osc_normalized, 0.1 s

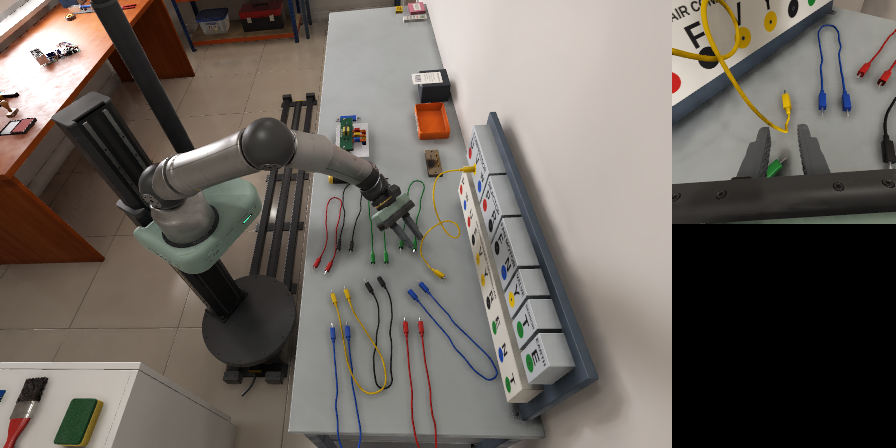R 609 281 870, 79 -22 -57, -27 -96 0, 28. Base. Camera 809 -284 1710, -39 48 -79, 84 53 -10

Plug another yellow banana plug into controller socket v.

[0.000, 0.000, 0.000, 0.000, 0.000, 0.000, 0.49, 0.000, 0.000, 0.000]
